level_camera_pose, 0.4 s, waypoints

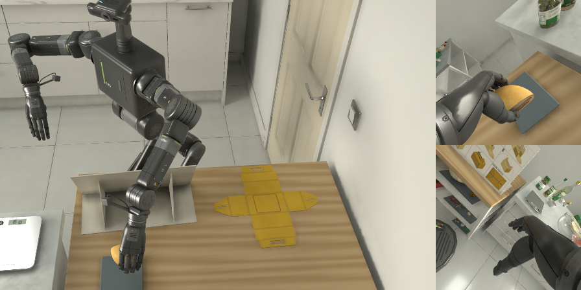R -643 1345 1490, 0 100 0, 34 0 -94, 96, tips 15 -12 123, 21 106 124, 4 106 125, -13 107 122, -28 104 102. L -233 1363 898, -13 99 7, 7 -7 100, 63, tips 16 -9 125, 21 -85 126, 4 -88 125, -12 -89 121, -28 -87 110. Base. Camera 1466, 3 69 73, 100 -5 0
R339836623500600500534500406096t500500500i500500500m500500500r500500500l500500500 L442841474487599507507493600063t500500500i500500500m500500500r500500500l500500500 B500500500

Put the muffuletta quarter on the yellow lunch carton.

R340836623 L465837480487599508508493599048t499493500i500502500m500503500r500502500l501500500
